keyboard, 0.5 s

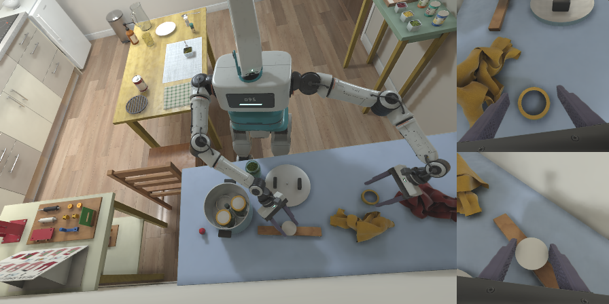R 70 1101 175, 47 69 -55, -76 0 -65, 64. L 458 1103 312, -60 80 -10, -16 0 99, 94. Base. Camera 1161, -17 87 47, 98 19 0

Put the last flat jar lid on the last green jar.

R> a27 r93 w50 q11 x6
